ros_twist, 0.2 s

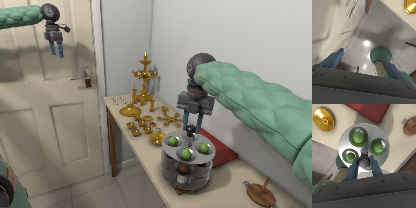R 622 -294 218, 0 0 -100, 34 -94 0, 32. L 512 559 357, 0 0 -100, 0 -100 0, 110. Base. Camera 161 -530 521, 69 60 -40, 68 -73 6

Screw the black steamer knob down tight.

right_twist: {linear: {x: 0.001, y: -0.002, z: -0.001}, angular: {x: 0.01, y: 0.00, z: -2.05}}
right_gripper: {position: 0.022}
left_twist: {linear: {x: 0.000, y: 0.000, z: 0.000}, angular: {x: 0.00, y: 0.00, z: 0.00}}
left_gripper: {position: 0.110}
cmd_vel: {linear: {x: 0.000, y: 0.000}, angular: {z: 0.00}}
